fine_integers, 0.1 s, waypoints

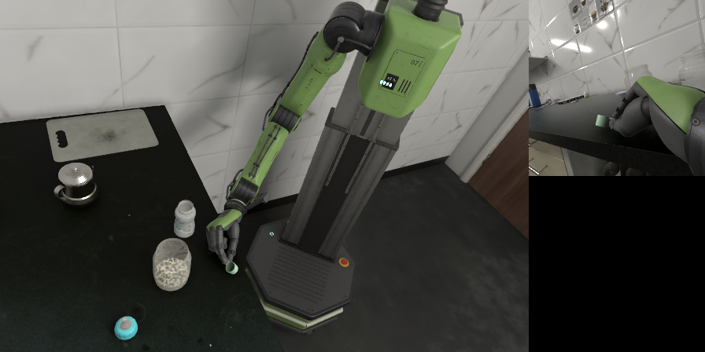R 531 -245 18, 76 45 -46, 65 -58 50, 0, tips 16 41 123, 16 56 125, 7 44 69, -10 41 60. Camera 1062 -133 854, -72 -10 -69, -31 93 19
53134,-24482,1828,22384,14312,16146,0,1604,4076,12302,1621,5556,12466,659,4397,6855,-994,4073,6020

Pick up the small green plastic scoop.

53059,-24405,1764,22412,14314,16141,0,1682,5099,11933,1760,4458,12018,652,4395,6647,-994,4119,5793
